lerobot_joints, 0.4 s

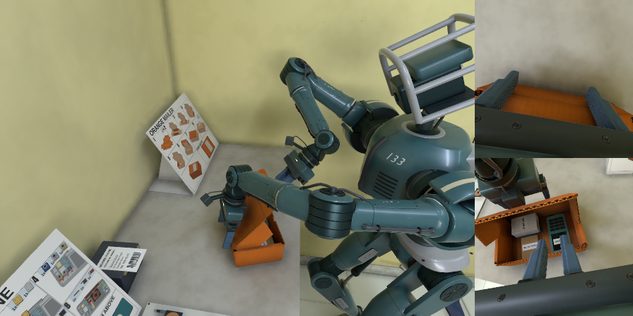R joints 124 28 -115 142 -124 77 117, 395 -77 156, 73 8 -68, 9 -100 -2, 20. L joints 101 6 -112 72 -87 69 71, 565 4 57, 25 2 -97, 10 -100 0, 100. Torso joints 324. Base. Camera 559 673 742, -5 -85 -53, -100 7 -2
{"right_j1.pos": 124.1, "right_j2.pos": 28.1, "right_j3.pos": -115.1, "right_j4.pos": 142.1, "right_j5.pos": -124.3, "right_j6.pos": 77.1, "right_j7.pos": 116.9, "right_grip.pos": 18, "left_j1.pos": 101.4, "left_j2.pos": 6.3, "left_j3.pos": -111.9, "left_j4.pos": 72.3, "left_j5.pos": -86.8, "left_j6.pos": 69.0, "left_j7.pos": 71.4, "left_grip.pos": 91, "t1.pos": 324.1, "forward.pos": 0.0, "left.pos": 0.0, "turn_left.pos": 0.0}

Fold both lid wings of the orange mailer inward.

{"right_j1.pos": 131.3, "right_j2.pos": 23.2, "right_j3.pos": -102.5, "right_j4.pos": 135.0, "right_j5.pos": -102.5, "right_j6.pos": 77.8, "right_j7.pos": 109.2, "right_grip.pos": 18, "left_j1.pos": 101.5, "left_j2.pos": 6.3, "left_j3.pos": -111.9, "left_j4.pos": 72.3, "left_j5.pos": -87.0, "left_j6.pos": 69.0, "left_j7.pos": 71.5, "left_grip.pos": 91, "t1.pos": 323.2, "forward.pos": -0.1, "left.pos": 0.0, "turn_left.pos": 0.0}
